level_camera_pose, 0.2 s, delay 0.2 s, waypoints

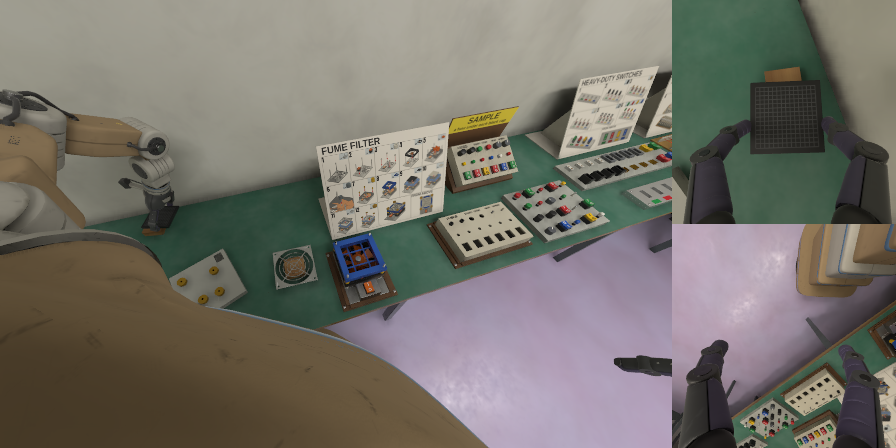R 442 337 -18, 0 100 0, -88 0 47, 126, tips 0 -74 146, 0 74 147. L -557 576 433, -46 89 0, -1 0 100, 80, tips 0 52 146, 0 -45 147. Base. Head 28 55. Camera 650, 0 82 57, 100 0 0
R610584245500600500412500547126t500500500i500500500 L361644358454589500499500600080t500500500i500500500 B500500500 E500500

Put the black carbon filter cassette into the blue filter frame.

R611584245500600500412500547126 L391639356459591509522500597066t500485499i500522497 B500500499 E497497
